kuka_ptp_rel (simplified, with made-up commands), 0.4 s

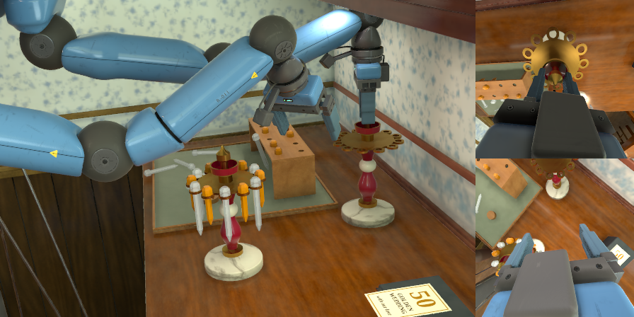R joints -34 63 61 24 -99 -39, 616 254 301, 8 54 -84, 99 -14 0, 94. L joints 26 71 41 0 -111 -10, 679 505 251, 0 0 -100, 28 -96 0, 38. Torso joints 633. Base. Camera 897 -709 637, -38 85 -36, 92 38 -8

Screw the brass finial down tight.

L: PTP_REL {A1 0.02, A2 0.31, A3 -0.58, A4 0.19, A5 0.23, A6 47.18}
